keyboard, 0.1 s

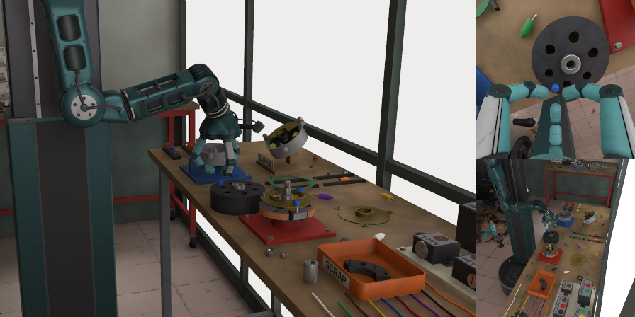R -37 409 1380, 0 100 0, -58 0 -82, 26, tips 0 -22 136, 18 10 136, -18 11 136. Base. Camera 480, 0 26 97, 100 -2 0

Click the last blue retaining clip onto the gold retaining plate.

> f1
